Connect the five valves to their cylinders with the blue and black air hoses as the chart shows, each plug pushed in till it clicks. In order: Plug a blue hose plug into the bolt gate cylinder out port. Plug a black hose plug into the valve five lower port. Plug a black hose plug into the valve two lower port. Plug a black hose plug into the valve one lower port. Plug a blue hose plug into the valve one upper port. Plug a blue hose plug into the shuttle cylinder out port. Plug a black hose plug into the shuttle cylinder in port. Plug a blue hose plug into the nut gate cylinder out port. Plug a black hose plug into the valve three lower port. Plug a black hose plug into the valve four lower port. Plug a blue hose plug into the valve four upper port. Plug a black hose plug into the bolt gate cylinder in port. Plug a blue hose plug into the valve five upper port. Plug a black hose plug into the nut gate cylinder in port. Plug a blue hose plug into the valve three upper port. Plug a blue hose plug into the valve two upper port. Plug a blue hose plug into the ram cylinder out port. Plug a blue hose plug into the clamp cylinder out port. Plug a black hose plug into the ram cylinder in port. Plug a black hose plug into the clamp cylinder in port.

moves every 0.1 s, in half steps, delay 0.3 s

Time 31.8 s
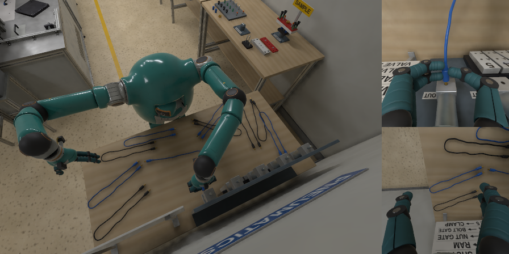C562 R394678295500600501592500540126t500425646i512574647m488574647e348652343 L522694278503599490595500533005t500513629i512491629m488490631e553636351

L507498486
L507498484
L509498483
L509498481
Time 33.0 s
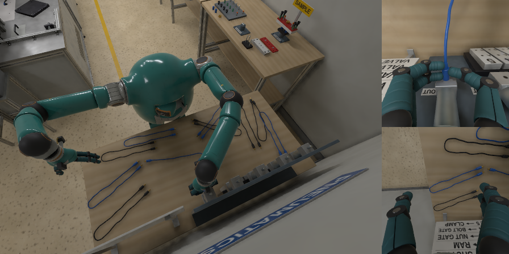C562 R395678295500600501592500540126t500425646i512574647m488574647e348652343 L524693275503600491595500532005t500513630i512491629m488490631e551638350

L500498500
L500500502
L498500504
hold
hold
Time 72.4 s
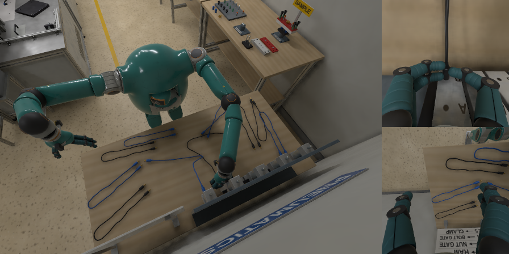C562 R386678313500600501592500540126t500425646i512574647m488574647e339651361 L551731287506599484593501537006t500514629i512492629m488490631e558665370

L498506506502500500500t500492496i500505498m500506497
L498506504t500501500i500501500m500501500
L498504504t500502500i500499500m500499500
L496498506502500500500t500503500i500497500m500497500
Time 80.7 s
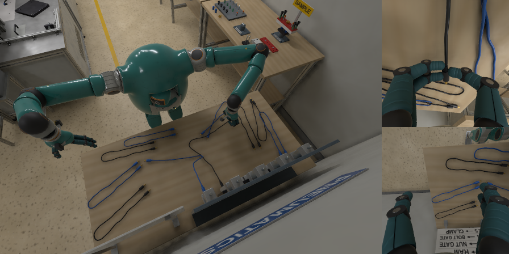C562 R386678313500600501592500540126t500425646i512574647m488574647e339651361 L573733385513599510439500579005t500513629i512491630m488490631e600650440

L500520500t500489493i500508495m500510494
L500510500t500498498i500499498m500500497
Lt500507501i500490500m500492499
L500498500t500509501i500489501m500490500
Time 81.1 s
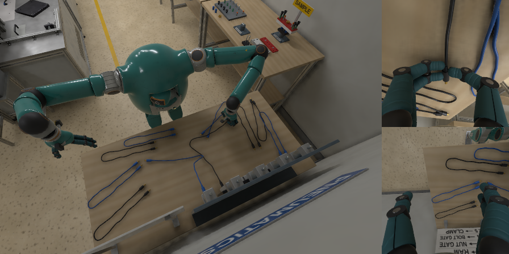C562 R386678313500600501592500540126t500425646i512574647m488574647e339651361 L573740387512599511433500575005t500513629i512491630m488490631e600652440

L500486502t500510501i500490501m500490501
L504472504t500504500i500495501m500495501
L509470509i500498500
L513476513
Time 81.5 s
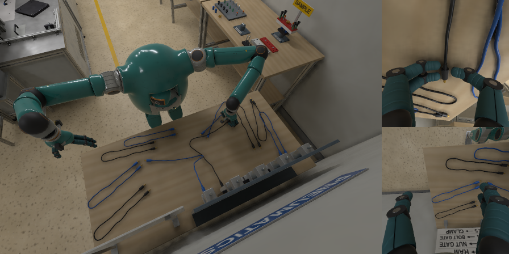C562 R386678313500600501592500540126t500425646i512574647m488574647e339651361 L573739387512599511434500575023t500521630i512481630m488481630e600652440

L511486511
hold
hold
hold
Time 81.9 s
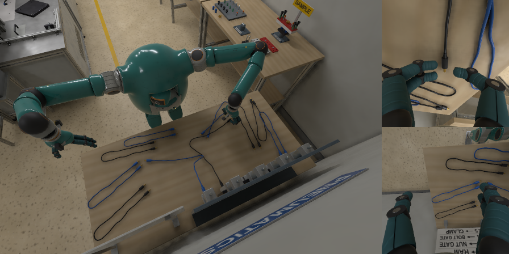C562 R386678313500600501592500540126t500425646i512574647m488574647e339651361 L575734389512599511434500575026t500522629i512479631m488479631e600650444

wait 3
L504478496
L511458493502502500500
L521454485500512500500
L530466478500526500500
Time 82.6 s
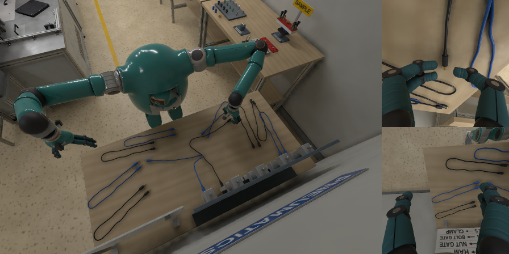C562 R386678313500600501592500540126t500425646i512574647m488574647e339651361 L575734389512599511434500575026t500522630i512479631m488479631e600649445

L540478471500542502500
L548486465500554502500
L553492463500562500500
L553496463498568500500
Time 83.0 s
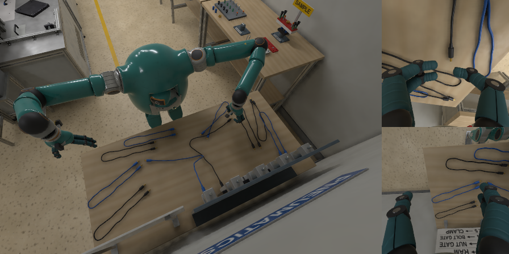C562 R386678313500600501592500540126t500425646i512574647m488574647e339651361 L579725386513599510441499581026t500522630i512479631m488479631e599647447

L550498465498572500500e498496500
L548500469500572500500
L546498467500572500500
L544500469500572500500
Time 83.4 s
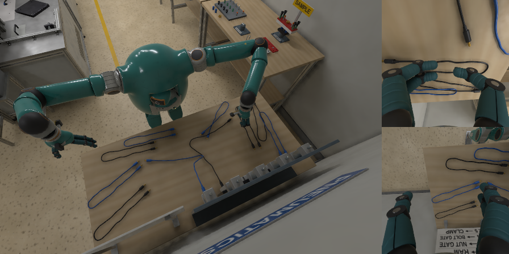C562 R386678313500600501592500540126t500425646i512574647m488574647e339652361 L592723377515599503488499599026t500522630i512479631m488479631e599647447

L546500469498572502500
L548500467498572502500
L548500465500570500500
L548502465500570500500
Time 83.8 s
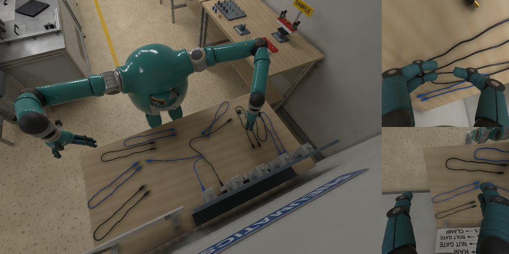C562 R386678313500600501592500540126t500425646i512574647m488574647e339652361 L601723370514599495540499592026t500522630i512479631m488479631e599647446

L553500463500570500500
L554500463500568500500e500506468
L550500465500558498500
L546498467498546498500
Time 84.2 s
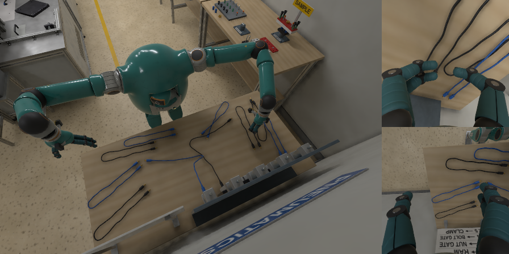C562 R386678313500600501592500540126t500425646i512574647m488574647e339652361 L611723364509599490576500565026t500522630i512479631m488479631e600649443

L544504469500528500500
L542500471500512500500
L525500482
hold
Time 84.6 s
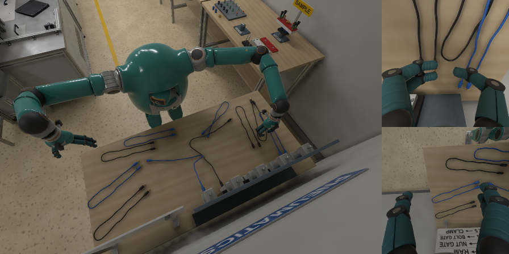C562 R386678313500600501592500540126t500425646i512574647m488574647e339651362 L621723356503599487596500527026t500522630i512479631m488479631e600651435

hold
hold
B500498500
B500493500
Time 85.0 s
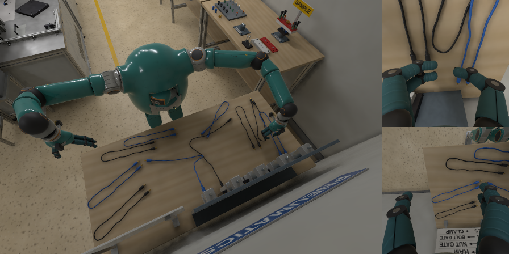C562 R386678313500600501592500540126t500425646i512574647m488574647e339651362 L627723352502599487598501522026t500522630i512479631m488479631e600654429

B500485500
B501477500
B501471500
B501469500
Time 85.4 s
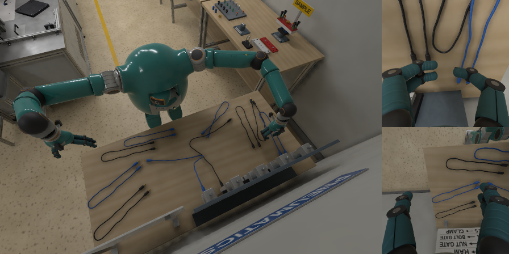C562 R385678313500600501592500540126t500425646i512574647m488574647e338651361 L626723352502599487598501522026t500522630i512479631m488479631e599654429

B501468500
B500470500
B500474500
B500479500
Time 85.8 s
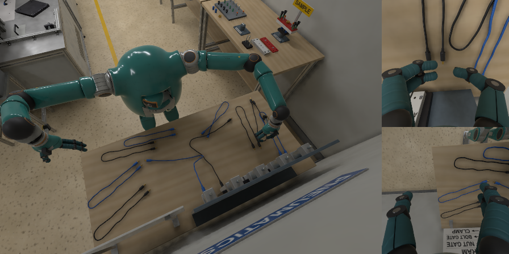C562 R374678308500600501592500540126t500425646i512574647m488574647e328651356 L615723347502599487598501522026t500522630i512479631m488479631e588654424

B501486500
hold
hold
hold
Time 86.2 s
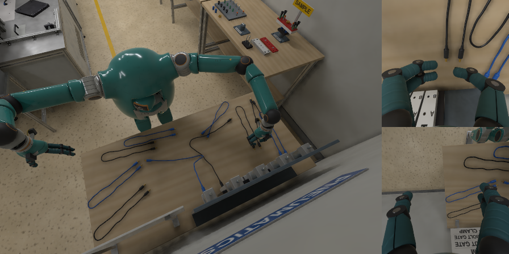C562 R363678303500600501592500540126t500425646i512574647m488574647e316651351 L604723342503599487598500522026t500522630i512479631m488479631e577654419

hold
hold
hold
hold
